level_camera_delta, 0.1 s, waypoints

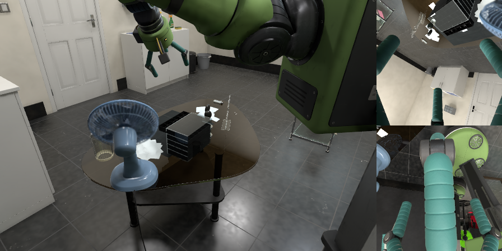R 258 134 854, 0 100 0, 99 0 10, 102. L -58 189 741, 24 82 52, -70 52 -49, 102. Camera 750, 0 48 88, 100 0 0

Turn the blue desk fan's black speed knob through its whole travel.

L503509543525476477500
